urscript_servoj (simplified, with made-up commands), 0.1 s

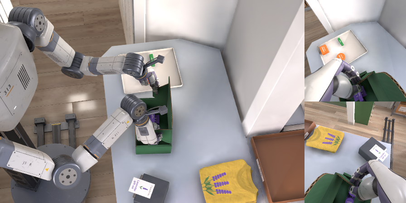R joints 51 -4 -63 74 22 -95 142, 584 112 1039, 23 54 -81, 32 -83 -46, 3, tips 16 35 125, 23 53 125, 7 54 125, -10 42 56, -22 41 51. L joints 13 12 -2 112 -4 -110 117, 523 299 1039, 49 -31 -81, 23 -86 46, 4, tips 15 -35 125, 24 -53 125, 7 -54 126, -10 -43 56, -22 -41 51. Torso joints 894. Base. Camera 717 -521 2443, -12 47 -87, 96 28 2
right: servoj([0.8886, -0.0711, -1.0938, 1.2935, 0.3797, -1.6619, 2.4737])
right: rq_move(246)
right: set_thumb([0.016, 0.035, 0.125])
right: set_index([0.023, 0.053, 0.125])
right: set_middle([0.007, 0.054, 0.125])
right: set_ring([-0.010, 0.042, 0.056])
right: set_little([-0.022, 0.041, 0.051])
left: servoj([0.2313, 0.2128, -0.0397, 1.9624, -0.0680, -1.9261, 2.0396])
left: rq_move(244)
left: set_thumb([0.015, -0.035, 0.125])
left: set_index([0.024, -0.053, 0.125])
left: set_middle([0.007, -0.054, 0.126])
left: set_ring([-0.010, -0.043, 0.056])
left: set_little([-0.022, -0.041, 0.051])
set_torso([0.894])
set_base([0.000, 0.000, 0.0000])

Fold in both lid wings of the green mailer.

right: servoj([0.8732, -0.0233, -1.1447, 1.3699, 0.3725, -1.6238, 2.5014])
right: rq_move(255)
right: set_thumb([0.017, 0.047, 0.121])
right: set_index([0.022, 0.049, 0.123])
right: set_middle([0.006, 0.047, 0.123])
right: set_little([-0.021, 0.041, 0.052])
left: servoj([0.1415, 0.2162, -0.0817, 2.0300, -0.1297, -1.8262, 2.0756])
left: rq_move(255)
left: set_thumb([0.015, -0.049, 0.121])
left: set_index([0.023, -0.049, 0.123])
left: set_middle([0.006, -0.047, 0.123])
left: set_ring([-0.010, -0.044, 0.056])
left: set_little([-0.021, -0.041, 0.051])
set_base([0.000, 0.000, 0.0002])
